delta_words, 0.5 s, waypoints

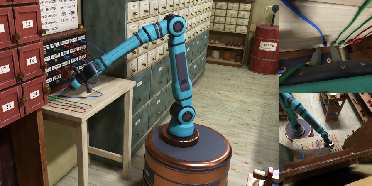R -420 645 1621, -76 64 4, -5 0 -100, 27. Camera 678, 1 36 93, 100 -4 0

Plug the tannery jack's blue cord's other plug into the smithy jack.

R left 21 down 17 away 1 cw 4
